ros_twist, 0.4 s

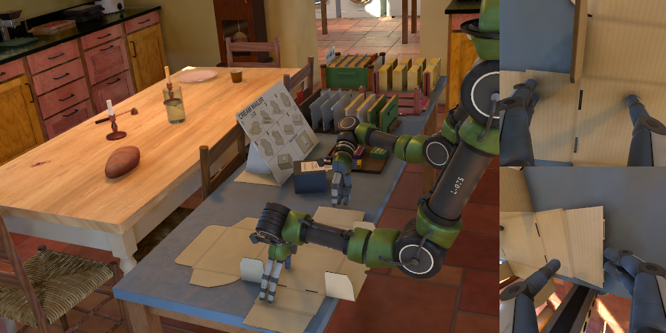R 538 -271 58, 1 42 -91, 0 -91 -42, 64, tips 0 -42 145, 12 39 146, -12 39 146. L 592 116 17, 18 2 -98, 0 -100 -2, 126, tips 0 76 145, 12 -74 147, -12 -74 147. Base. Camera 50 1240 915, 42 -81 -41, -90 -41 -11

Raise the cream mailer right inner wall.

right_twist: {linear: {x: 0.000, y: 0.033, z: -0.030}, angular: {x: 0.02, y: 0.01, z: 0.01}}
right_gripper: {position: 0.066}
right_thumb: {thumb_x: 0.000, thumb_y: 0.000, thumb_z: 0.000}
right_index: {index_x: 0.000, index_y: 0.000, index_z: 0.000}
right_middle: {middle_x: 0.000, middle_y: 0.000, middle_z: 0.000}
left_twist: {linear: {x: 0.000, y: -0.001, z: 0.000}, angular: {x: 0.00, y: 0.00, z: 0.00}}
left_gripper: {position: 0.117}
left_thumb: {thumb_x: 0.000, thumb_y: 0.000, thumb_z: 0.003}
left_index: {index_x: 0.000, index_y: 0.000, index_z: 0.000}
left_middle: {middle_x: 0.000, middle_y: 0.000, middle_z: 0.000}
cmd_vel: {linear: {x: 0.000, y: 0.000}, angular: {z: 0.000}}
